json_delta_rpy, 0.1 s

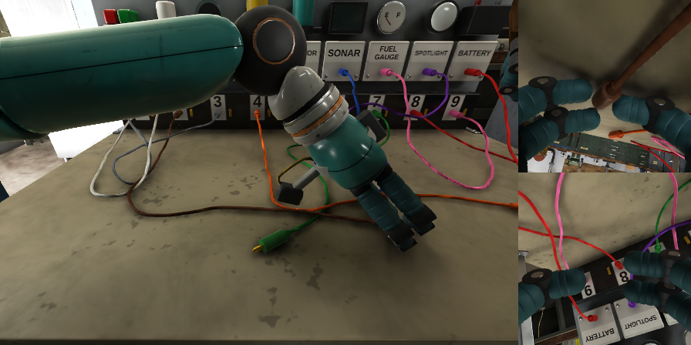R 501 -345 130, 68 0 -74, 28 93 25, 25, tips 0 -21 129, 12 21 131, -12 21 131. L 401 -162 8, -12 -66 -74, 99 0 -17, 10, tips 0 14 130, 12 -16 131, -12 -10 131. Base. Head 0 29. Camera 190 0 190, 88 0 -48, 0 -100 0

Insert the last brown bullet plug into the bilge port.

{"left": {"grip": 0.02, "index": {"index_x": 0.0, "index_y": 1.2, "index_z": 0.2}, "middle": {"middle_x": 0.0, "middle_y": 1.3, "middle_z": 0.0}}}
